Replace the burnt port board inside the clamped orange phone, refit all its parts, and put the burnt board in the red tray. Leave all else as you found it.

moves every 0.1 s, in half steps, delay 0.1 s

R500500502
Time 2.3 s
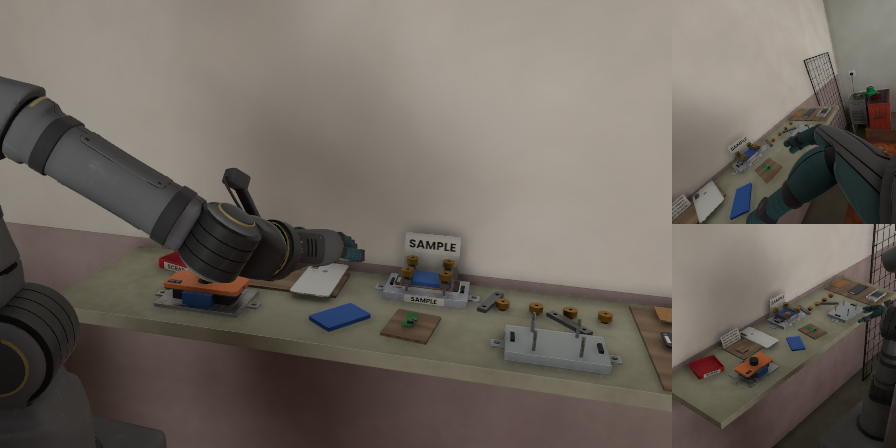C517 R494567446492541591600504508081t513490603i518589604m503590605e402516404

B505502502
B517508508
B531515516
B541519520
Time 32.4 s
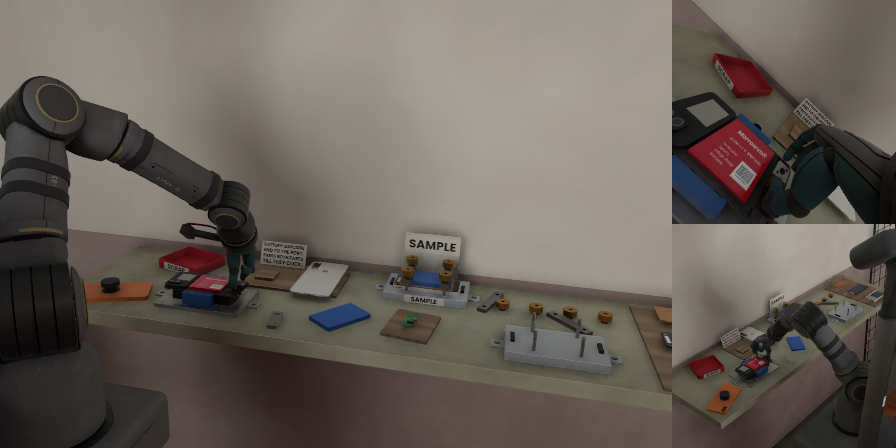C517 R458617533491600502526501597015t514520591i514558592m505536562e404530467

Rt500505500i500494500
hold
Ri500494500
Ri501494500
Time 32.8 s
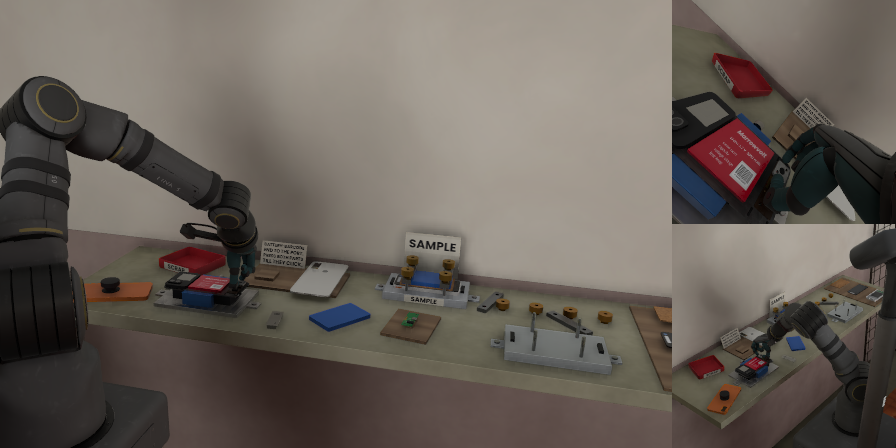C517 R458617533491600502526501597008t514524591i515552592m505536562e404530467

Rt500502500i501494500
Rt500498499i500498499
Rt500501498i500497497m500500499
Rt500502498m500500497
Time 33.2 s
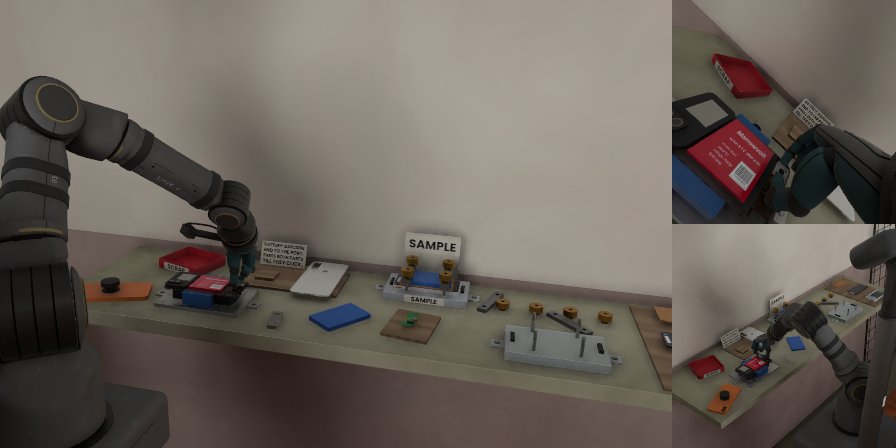C517 R458617533491600502526501597008t514523590i515550592m505536562e404530467

Rt501504499i501495498
Rm500500497
Rm500500497
hold
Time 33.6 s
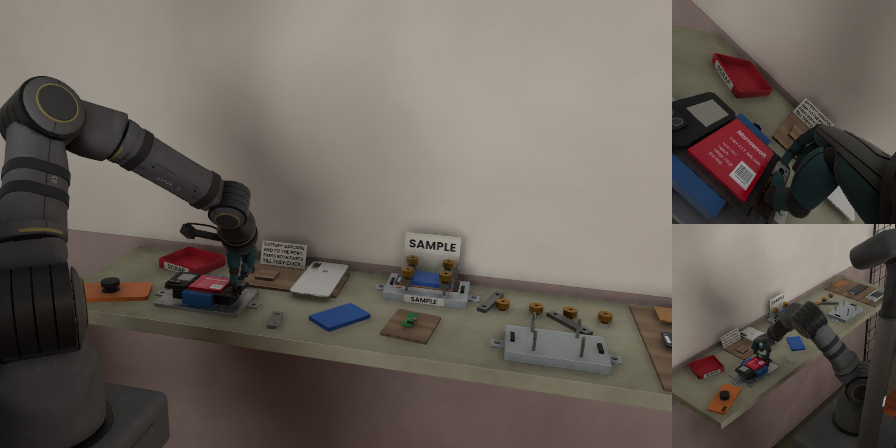C517 R458616533491600502526501597007t515524591i515551592m505536558e404530467

Rt500503498m500500497
hold
hold
Rm500501498
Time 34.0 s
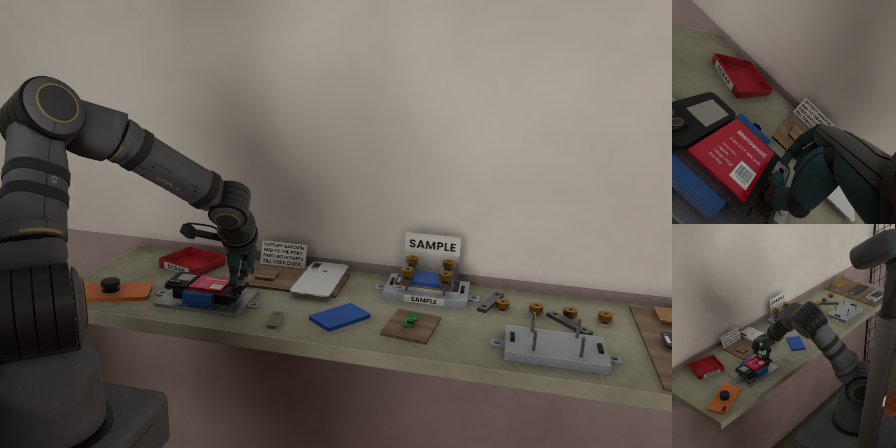C517 R458616533491600502526501597007t515524591i515551592m505537555e404530467

R500496502
R500494502
R500490502
R502490500
R502488500
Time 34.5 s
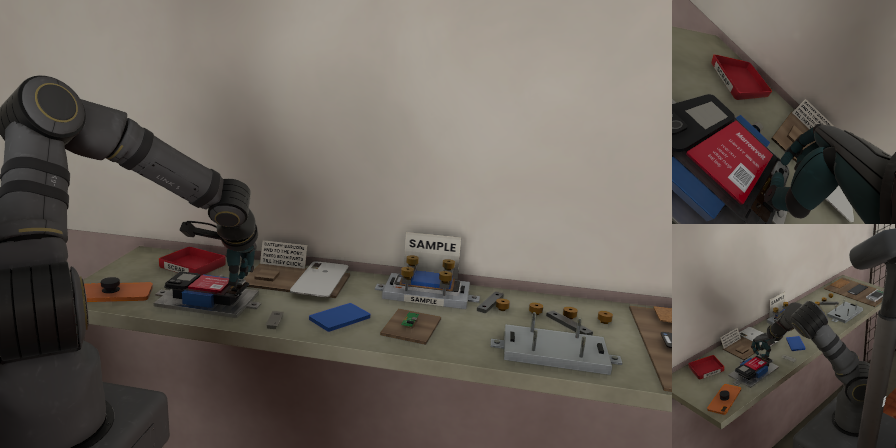C517 R458615533491600502526501597007t515524591i515551592m505538554e403530467

R502488500
R500484502
R499476506
R499468515
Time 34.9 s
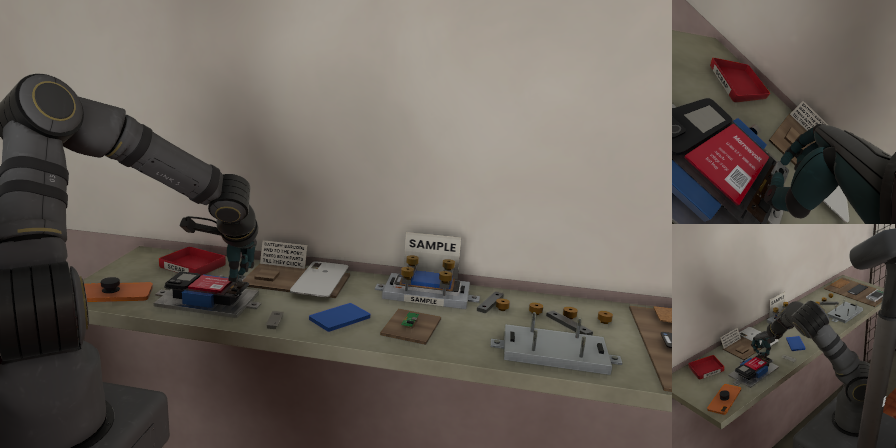C517 R458613533491600502526501597007t515524591i515551592m505538554e403529466

R496466529
R493470546
R487482566
R484490581
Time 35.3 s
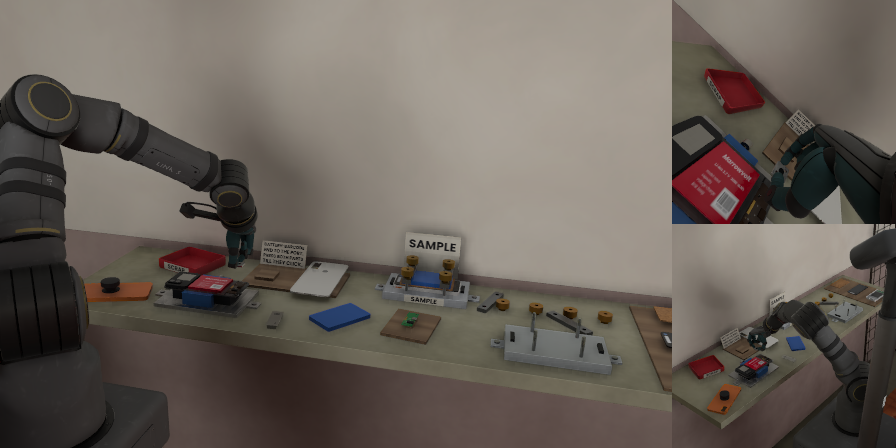C517 R457608540491600502526501597007t515524591i515551592m505538554e402531467

R484496587
R485500585
R487508574
R489514564
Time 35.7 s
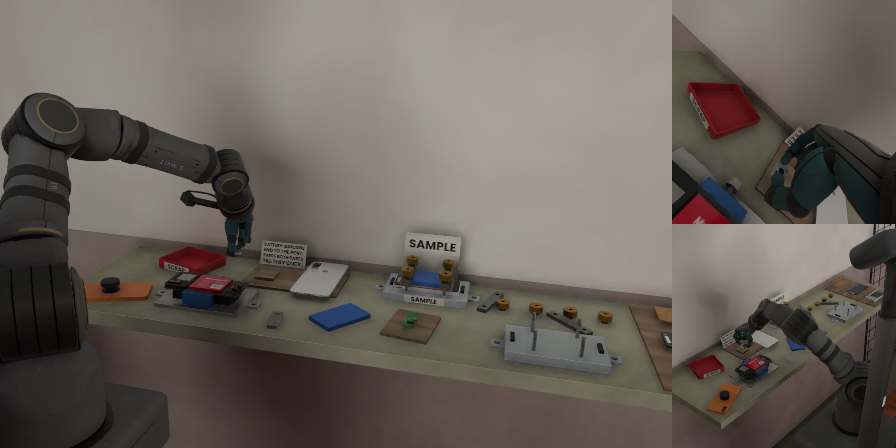C517 R454608554491600501526501597007t515524591i515551592m505538554e401538475

R490526551
R493536542
R494548532
R497556523e500542527
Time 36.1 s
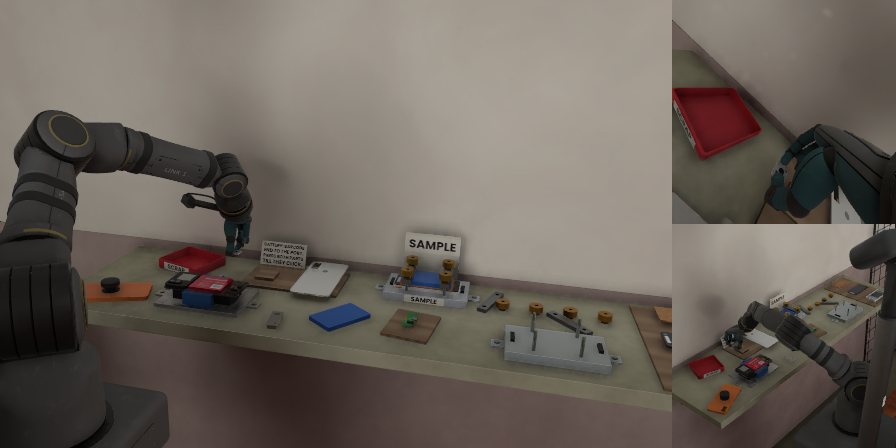C517 R452613562491600501526501597007t515524591i515551592m505538554e402545480

R499560515e497540523
R500560508e496536519
R501546504e499526515
R502532500e496520509
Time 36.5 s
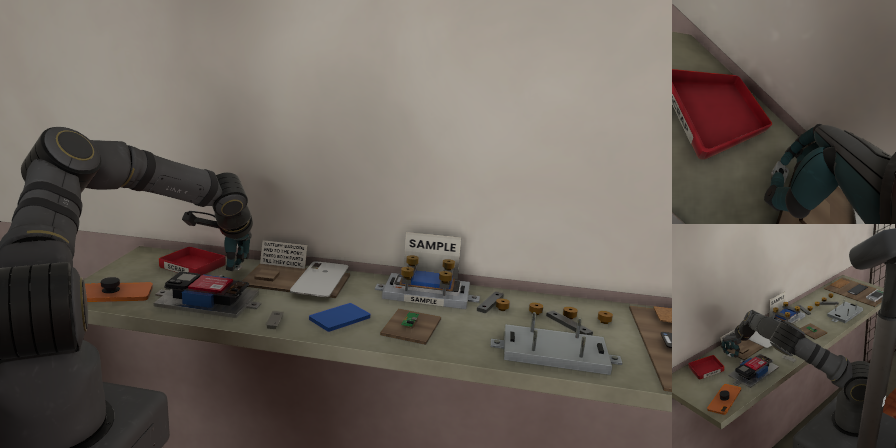C517 R452623564491600502526501597007t515524591i515551592m505538554e402551483

R502516498
hold
hold
hold
